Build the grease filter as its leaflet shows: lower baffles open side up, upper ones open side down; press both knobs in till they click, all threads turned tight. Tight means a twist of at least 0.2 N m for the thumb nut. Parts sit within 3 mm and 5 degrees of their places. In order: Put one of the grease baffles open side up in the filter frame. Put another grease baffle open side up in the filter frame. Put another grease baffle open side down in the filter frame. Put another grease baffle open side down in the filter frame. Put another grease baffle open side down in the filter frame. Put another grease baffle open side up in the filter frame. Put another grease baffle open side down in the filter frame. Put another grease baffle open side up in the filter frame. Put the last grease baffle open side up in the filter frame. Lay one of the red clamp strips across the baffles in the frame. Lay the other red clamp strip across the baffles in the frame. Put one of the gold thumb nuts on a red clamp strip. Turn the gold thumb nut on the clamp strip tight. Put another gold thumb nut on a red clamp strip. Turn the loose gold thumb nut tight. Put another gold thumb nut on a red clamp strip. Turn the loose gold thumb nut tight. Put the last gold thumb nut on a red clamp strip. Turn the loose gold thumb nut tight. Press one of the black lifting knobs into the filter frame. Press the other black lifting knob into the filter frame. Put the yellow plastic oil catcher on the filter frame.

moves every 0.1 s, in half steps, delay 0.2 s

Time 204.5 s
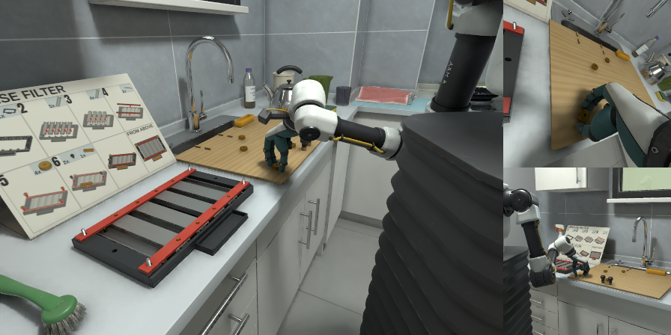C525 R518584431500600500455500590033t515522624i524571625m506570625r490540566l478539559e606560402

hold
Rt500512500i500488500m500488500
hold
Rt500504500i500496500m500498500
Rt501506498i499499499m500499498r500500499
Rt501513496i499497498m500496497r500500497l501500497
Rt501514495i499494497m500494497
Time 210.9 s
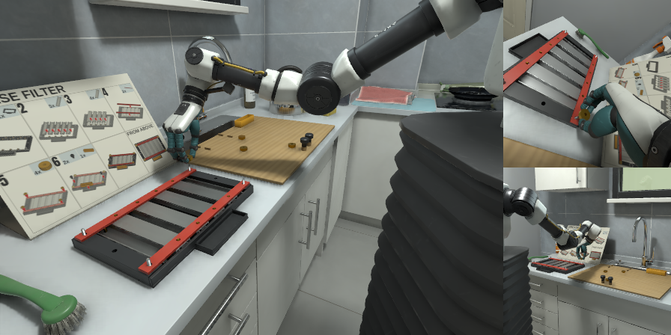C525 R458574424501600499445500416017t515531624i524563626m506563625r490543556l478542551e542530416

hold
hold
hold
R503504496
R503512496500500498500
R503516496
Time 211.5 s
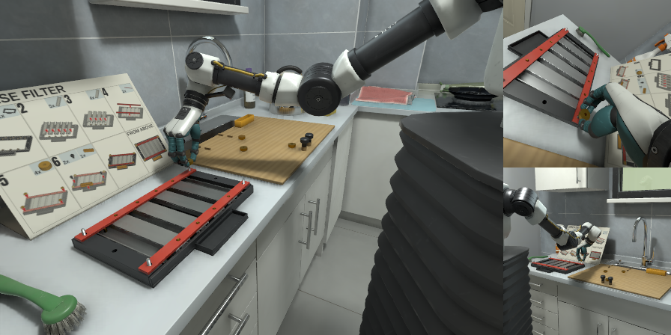C525 R458576424500600499445499417017t515531624i524563626m506563625r490543556l478542551e542530416

R500512498
R502506498
hold
hold
R502498498502516502500
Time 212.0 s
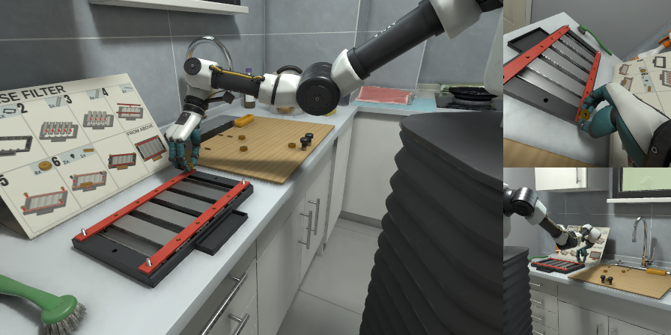C525 R458579424502600499445500417017t515531624i524563626m506563625r490543556l478542551e541530415

R502498498504534503500
R504498499504566503500i498494498
R504498499502592500500t502514496i498493497m500493497
R504498499500608500500t502516495i498492497
R502498498500612500500i499491497m500492497
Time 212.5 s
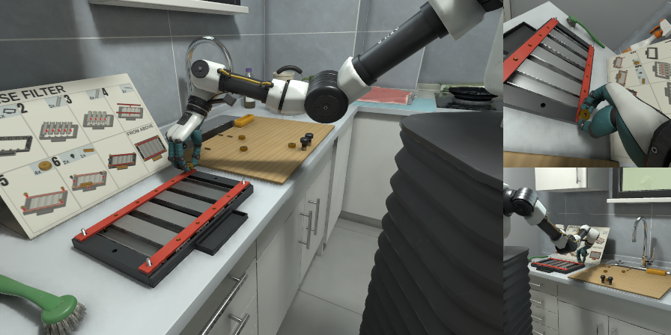C525 R458580424500600500429501430017t515531624i524563626m506563625r490543556l478542551e547536415

R502496498500614500500t502516495
R503496496502614500500
R503496496502614500500
R502498498502614500500
R502496498502614500500
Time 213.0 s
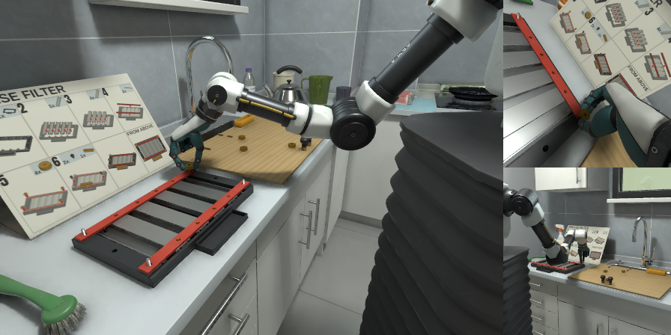C525 R458580424501600499401501512017t515531624i524563625m506563625r490543556l478542551e557549404

R502496498502614500500
R503496496502614498500
R501496496502614498500
R500496498502608498500
R502496498502602500500
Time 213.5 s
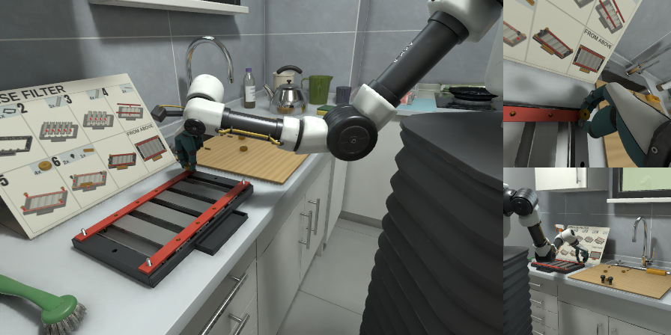C525 R458580424500600499450501587017t515531624i524563625m507563625r490543556l478542551e549546387

R502496498502572500500
R504496499500536500500t502515496i498493498m500493497
Rt502511497i498494498m500495498
R504496499
Rt501513496i499493498m499494498
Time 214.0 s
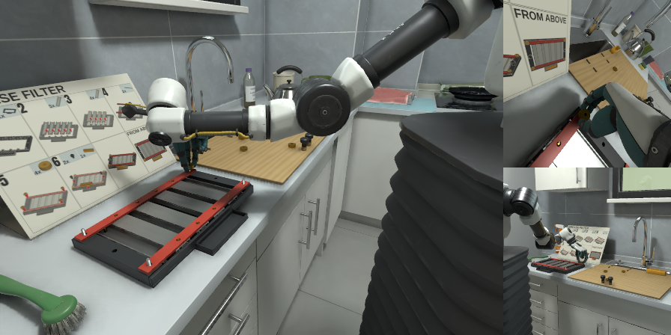C525 R458580423500600500516500599017t515531624i524563625m507563625r490543556l478542551e534532383

R502496498500498500500t500508498i499496499m500496499
R502494498500496500500t500501500i500499500m500499500
R502494498500486500500t500498500i500502500m500502500
R502494498500466500500t500496500i500504500m500504500
R502496498500438500500m500504500
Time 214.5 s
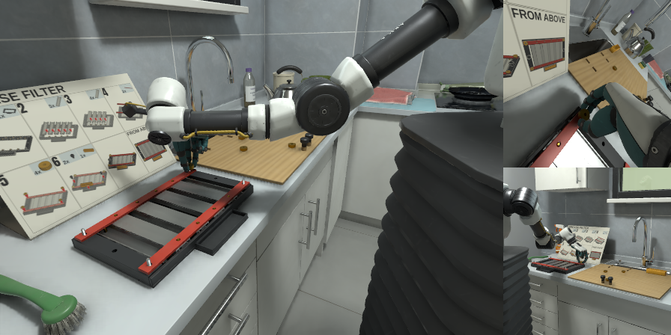C525 R458580424500600500516500599018t516530624i524564625m507563625r490543556l478542551e534532383

R502496498500410502500
R504498499500390502500r500498503l501499503
R504496501500378502500m500501500r500497504l500499503
R502496500502376500500t499499500r500498507l501498506
R500494500502376502500l500499503
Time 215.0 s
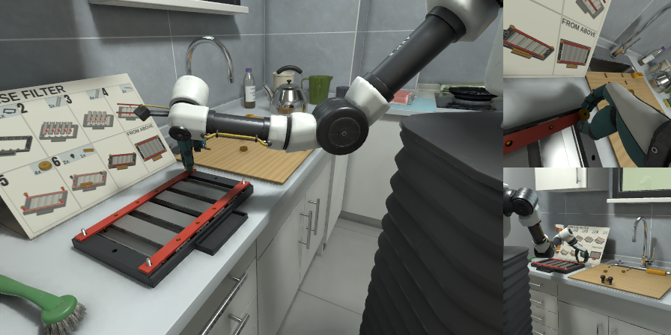C525 R458580423500600499462501592026t516526624i524567626m507567626r490543557l478541551e546544386

R500496498500376502500r500500504
R500496498498376502500r500500502l500500502
R500496500498376500500r500500502
R500494500498382500500r500500502
R500494500498386500500l501500502
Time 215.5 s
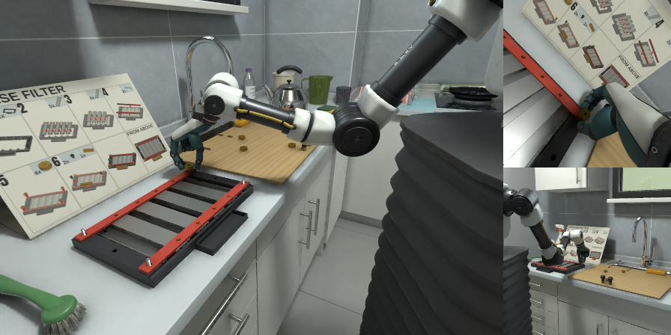C525 R458580424501600501401501516027t515525624i524567626m507568626r490540564l478539556e558549402

R500494498496390501500
R500494498496396501500
R502492498498424502500
R502492498498460500500
hold
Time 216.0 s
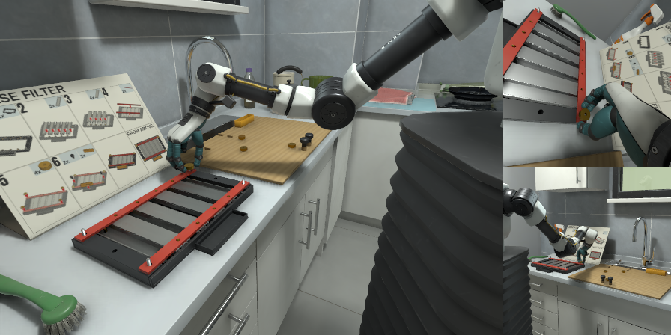C525 R458580424500600501428501431027t515525624i524567626m507568626r490540566l479539559e548537415

hold
hold
R502496498500504500500t500506500i500495500m500494500
R502496498500510500500
R502496498500528500500i500494500m500494500
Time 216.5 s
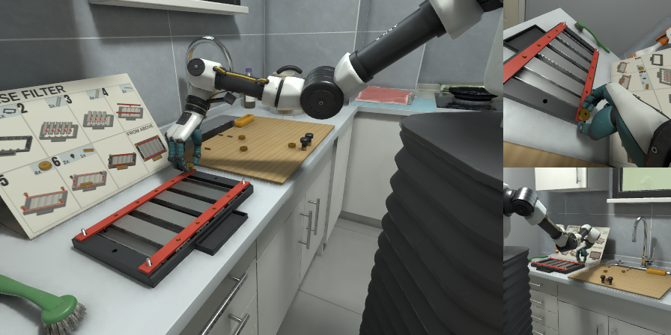C525 R458579424500600500441500419027t515525624i524567626m507568626r490540566l479539559e543532415

R502496498500550500500t500500499i500499500m500498500
R504498499502578500500t501508498i499496499m499496498r500500499
R505498497502600500500t502515495i499493497m499492496r500500497l500500497
R505498497500614500500t502520494i498489496m499490495
R503496496500618502500r500500497
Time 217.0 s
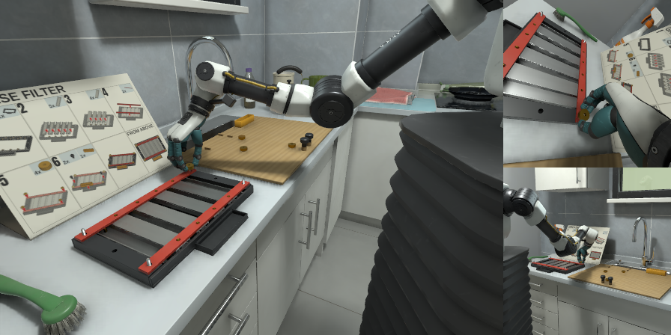C525 R458579424501600500420501440019t515530624i524564626m507564626r490540566l479539559e550539415

R503496496502620500500m500490496r500500497l501501498
R503496496502624500500l501501498
R500496498502626500500r500500497l501501498
R500496498502628498500r500500497l500500498
R500496498502628498500
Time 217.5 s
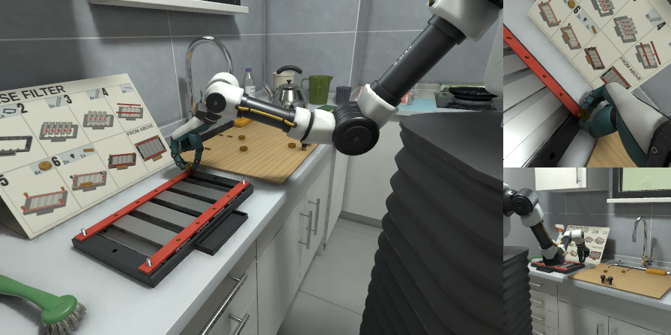C525 R458580424500600499405500532017t515532624i524563625m506563625r490540561l479540555e557550399

R500496498502626498500r500501497l500500498
R500496498502618500500
R502494498502606500500
R502494498500592500500r500501499l500501499
R502494498500560500500
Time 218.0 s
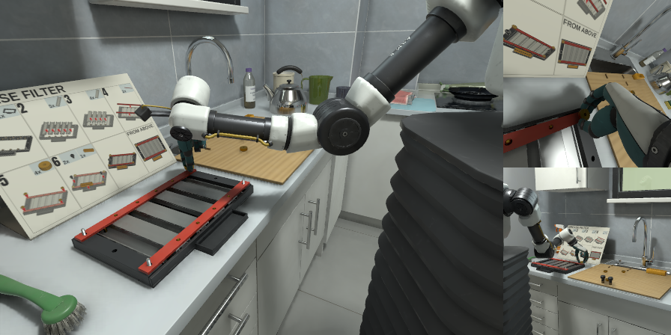C525 R458580424500600499478501598017t515531624i524563625m506563625r490541557l479540552e543541384

hold
R502494498500506500500t503519494r499501499
hold
hold
hold
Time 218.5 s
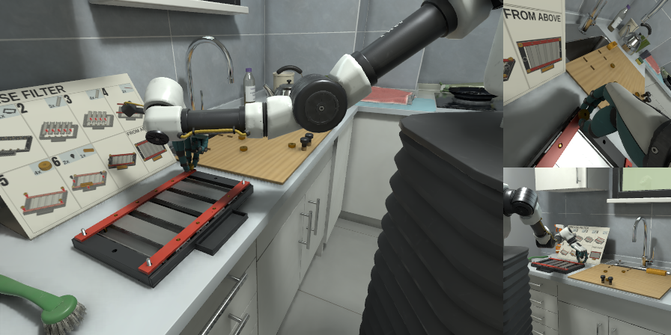C525 R458580423500600500521500598017t515531624i524563625m506563625r490542556l478541551e532530383

R502496498500496500500t501510497i499495498m500495498
R502496498500490500500t499500500i500499500m500499500
R502496498500472500500t500498500i500502500m500502500
R504496499500450500500t500496500i500504500m500504500
R504496499500418500500i500504500m500504500
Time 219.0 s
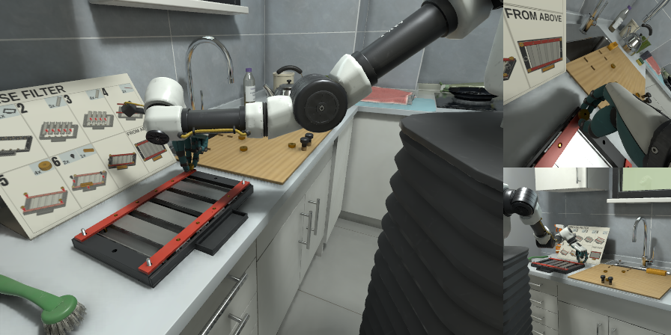C525 R458580424500600499519501598018t515530624i524563625m506563625r490542556l478541551e533531383

R504498499500392500500m500503500
R504498499502378502500i500501500r500498502l500499502
R504496501502374502500t500499500r500498506l500499503
R502496500500374502500l501497504
R500496500500374500500l501499505
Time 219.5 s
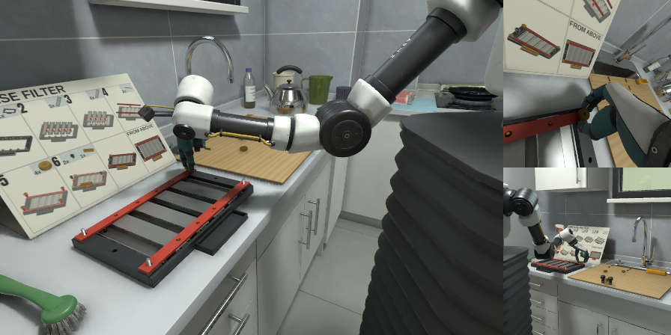C525 R458580424501600499453501588026t515527624i524568625m506568625r490542556l478541552e548545387

R500496498500372500500r500500502
R500496498498374502500r500500502l500500503
R502496498498378502500r500500502
R502494500498382502500r500500502l500500502
R500494498498388500500r500500502
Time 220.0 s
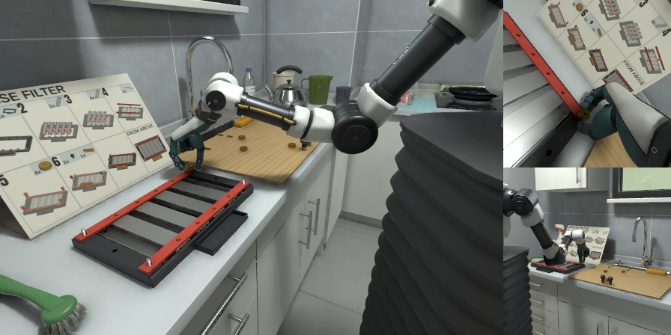C525 R458580424501600501400501504027t515526624i524568625m506568625r490540563l479539558e557548405

R500494498496394499500
R500494498496412499500
R502494498498448500500
hold
R505496497
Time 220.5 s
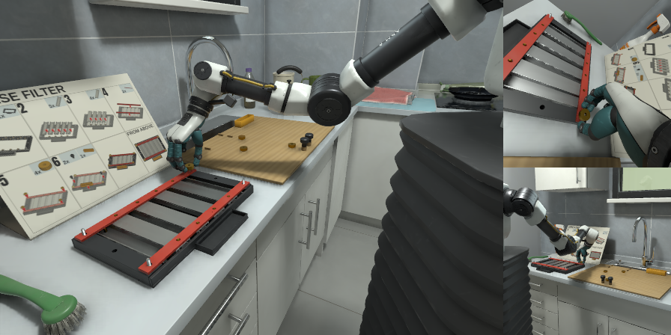C525 R458580424500600501434500425027t515526624i524568625m506568625r490540566l478539560e546535415

hold
hold
R500496498500500500500
Rt500505500i500496500m500495500
R502496498500504500500
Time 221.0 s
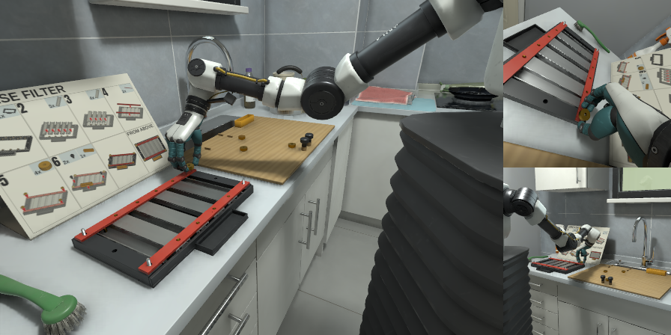C525 R458579424500600500441500419027t515526624i524568625m506568625r490540566l478539560e543532415

R502496498500514500500i500496500m500495500
R502496498500534500500t500499500i500495500m500494500
R502496498500560500500t501503499i500499500m500498499
R504498499500586500500t502511497i499496498m500495497r500500498l501500498
R504498499500604500500t502519494i498493497m500493495r500500497
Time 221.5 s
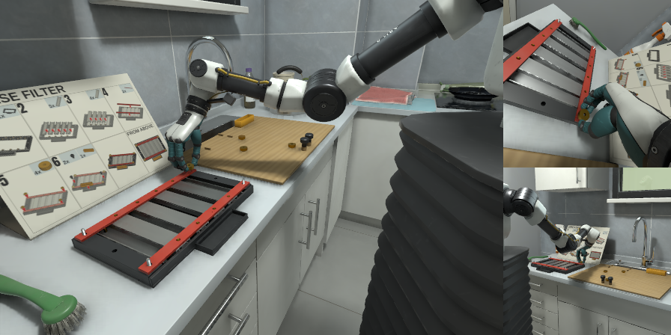C525 R458579424501600500434500425020t514529625i524564626m506563626r490540566l478539560e545534415

R503496496502614500500t502519494i498491497m499491496l501500497
R503496496502620500500m499490496r500500497
R501496496502622500500r500500497l501500497
R500496498502624500500
R500496498502626500500r500501497l500500498
